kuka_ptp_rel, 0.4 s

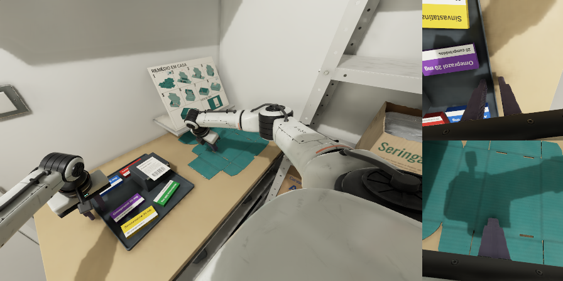R joints 74 51 -88 63 56 -84 -73, 542 -556 859, 1 -51 -86, -100 -1 0, 0. L joints 74 -7 -79 43 58 -79 56, 614 -26 861, 24 2 -97, -9 100 0, 26. Torso joints 390. Base. Head -48 36. Camera 127 -64 1375, 54 -60 -59, -74 -67 0

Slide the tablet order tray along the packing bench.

R: GRIP(0.5)
L: PTP_REL {A1 -0.01, A2 0.04, A3 -0.03, A4 0.09, A5 -0.04, A6 0.01, A7 0.08}
L: GRIP(0.0)
